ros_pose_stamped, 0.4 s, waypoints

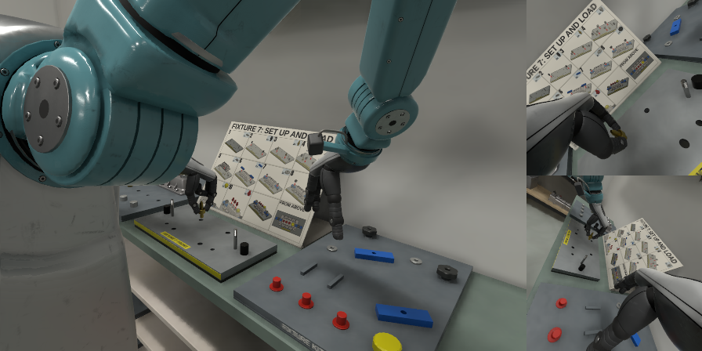R 400 -301 155, 0 0 -100, 73 68 0, 96, tips 15 -12 123, 21 106 124, 4 106 125. L 469 36 76, 0 0 -100, -96 27 0, 5, tips 15 -32 124, 16 -59 125, 7 -45 63. Base. Camera -76 -456 355, 84 49 -25, 51 -86 4
right_pose: {position: {x: 0.4003, y: -0.3013, z: 0.1553}, orientation: {x: -0.401, y: -0.916, z: -0.001, w: 0.001}}
right_gripper: {position: 0.0960}
right_thumb: {thumb_x: 0.0150, thumb_y: -0.0119, thumb_z: 0.1231}
right_index: {index_x: 0.0212, index_y: 0.1056, index_z: 0.1242}
right_middle: {middle_x: 0.0040, middle_y: 0.1062, middle_z: 0.1253}
left_pose: {position: {x: 0.4692, y: 0.0356, z: 0.0764}, orientation: {x: -0.605, y: 0.796, z: -0.002, w: 0.001}}
left_gripper: {position: 0.0052}
left_thumb: {thumb_x: 0.0154, thumb_y: -0.0318, thumb_z: 0.1237}
left_index: {index_x: 0.0158, index_y: -0.0593, index_z: 0.1249}
left_middle: {middle_x: 0.0066, middle_y: -0.0447, middle_z: 0.0630}
base: {forward: 0.0000, left: 0.0000, turn_left: 0.000}

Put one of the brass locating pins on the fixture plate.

right_pose: {position: {x: 0.4002, y: -0.3017, z: 0.1554}, orientation: {x: -0.401, y: -0.916, z: -0.001, w: 0.002}}
left_pose: {position: {x: 0.4175, y: -0.0453, z: 0.0676}, orientation: {x: -0.606, y: 0.795, z: -0.001, w: 0.000}}
left_gripper: {position: 0.0000}
left_thumb: {thumb_x: 0.0163, thumb_y: -0.0426, thumb_z: 0.1202}
left_index: {index_x: 0.0175, index_y: -0.0473, index_z: 0.1208}
left_middle: {middle_x: 0.0066, middle_y: -0.0447, middle_z: 0.0629}
base: {forward: -0.0003, left: 0.0001, turn_left: 0.000}
